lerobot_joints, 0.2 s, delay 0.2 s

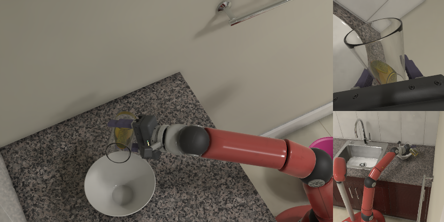R joints -18 11 -2 62 -24 37 135, 685 132 152, 95 3 -30, 29 -34 89, 62. Torso joints 86. Camera 283 784 1417, 20 -51 -84, -95 -32 -3
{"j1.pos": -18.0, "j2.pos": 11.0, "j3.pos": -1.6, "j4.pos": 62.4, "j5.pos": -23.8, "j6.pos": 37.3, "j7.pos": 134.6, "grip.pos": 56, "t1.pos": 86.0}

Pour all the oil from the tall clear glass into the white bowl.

{"j1.pos": -22.0, "j2.pos": 10.2, "j3.pos": -3.8, "j4.pos": 65.7, "j5.pos": -36.4, "j6.pos": 34.9, "j7.pos": 133.0, "grip.pos": 47, "t1.pos": 86.1}
